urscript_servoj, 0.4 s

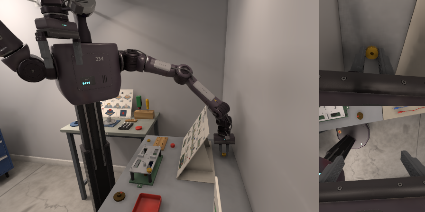R joints 170 31 -121 117 -81 65 125, 335 -135 605, 0 0 -100, 59 -81 0, 110. L joints 65 53 -119 41 -40 20 44, 456 583 29, 4 4 -100, -76 -65 -6, 23. Torso joints 937. Base. Camera 963 -231 622, -78 56 -30, 59 80 -5
servoj([2.9663, 0.5460, -2.1087, 2.0359, -1.4138, 1.1369, 2.1796]) # right
rq_move(0) # right
servoj([1.1315, 0.9241, -2.0795, 0.7228, -0.6994, 0.3462, 0.7681]) # left
rq_move(202) # left
set_torso([0.937])
set_base([0.000, 0.000, 0.0000])

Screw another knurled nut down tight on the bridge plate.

servoj([2.9657, 0.5474, -2.1097, 2.0366, -1.4136, 1.1356, 2.1790]) # right
servoj([1.4430, 1.1425, -2.1147, 1.0435, -0.9131, 0.2214, 0.7172]) # left
rq_move(255) # left
set_base([0.000, 0.000, 0.0004])
